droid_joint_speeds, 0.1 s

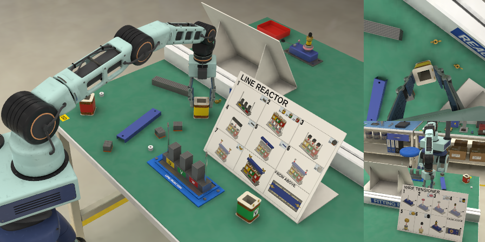R joints -21 76 8 36 -8 68 -35, 669 275 61, 1 0 -100, 88 -48 0, 55. Torso joints 410. Base. Camera -105 -1092 1165, 36 71 -61, 89 -45 0

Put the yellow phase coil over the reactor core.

[0.03, -0.41, 0.00, 0.38, 0.02, 0.02, 0.09, 0.69, 0.000, 0.000, 0.000, 0.00]
